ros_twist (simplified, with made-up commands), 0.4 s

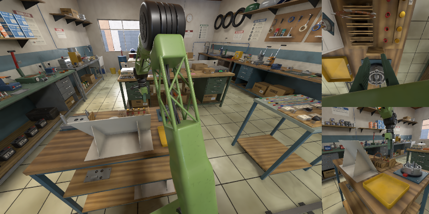R 820 -5 174, 0 -3 -100, 100 4 0, 29. Base. Head -22 32. Camera 23 161 623, 78 -31 -54, -37 -93 0

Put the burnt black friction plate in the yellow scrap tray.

twist: {linear: {x: -0.033, y: -0.206, z: -0.065}, angular: {x: -0.02, y: 0.00, z: -0.32}}
gripper: {position: 0.029}
cmd_vel: {linear: {x: 0.000, y: 0.000}, angular: {z: 0.000}}
head: {pan: 0.00, tilt: 0.00}
